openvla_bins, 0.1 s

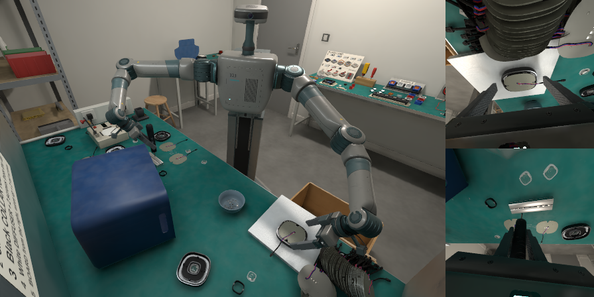R -397 -19 1235, 48 54 69, -46 -51 73, 33. L 314 339 860, -44 44 78, -67 41 -62, 128. Base. Camera 825, 2 -82 -57

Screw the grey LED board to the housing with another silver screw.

128 132 131 128 128 128 48 129 134 132 127 128 128 255 128 128 128
